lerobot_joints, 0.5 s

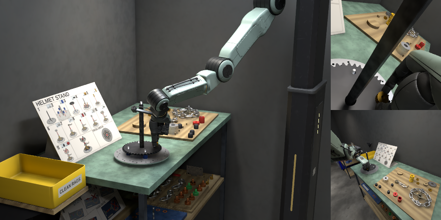R joints -68 42 40 -29 -109 138, 399 476 65, 10 -1 -100, 31 -95 4, 9, tips 19 36 148, 21 75 150, 8 54 76, -14 51 68. Torso joints 777. Camera -607 2163 763, 47 -84 -27, -87 -49 0
{"j1.pos": -67.7, "j2.pos": 42.4, "j3.pos": 40.4, "j4.pos": -29.4, "j5.pos": -109.5, "j6.pos": 138.1, "grip.pos": 8, "thumb_x.pos": 19.2, "thumb_y.pos": 36.4, "thumb_z.pos": 148.3, "index_x.pos": 20.7, "index_y.pos": 75.4, "index_z.pos": 150.0, "middle_x.pos": 7.9, "middle_y.pos": 53.6, "middle_z.pos": 75.9, "ring_x.pos": -14.0, "ring_y.pos": 51.1, "ring_z.pos": 67.7, "t1.pos": 777.1}

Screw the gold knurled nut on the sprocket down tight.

{"j1.pos": -67.7, "j2.pos": 42.6, "j3.pos": 39.9, "j4.pos": -29.5, "j5.pos": -109.5, "j6.pos": 137.9, "grip.pos": 9, "thumb_x.pos": 19.2, "thumb_y.pos": 35.0, "thumb_z.pos": 148.1, "index_x.pos": 21.4, "index_y.pos": 77.0, "index_z.pos": 150.2, "middle_x.pos": 7.9, "middle_y.pos": 53.1, "middle_z.pos": 76.3, "ring_x.pos": -13.0, "ring_y.pos": 50.5, "ring_z.pos": 68.3, "t1.pos": 777.0}
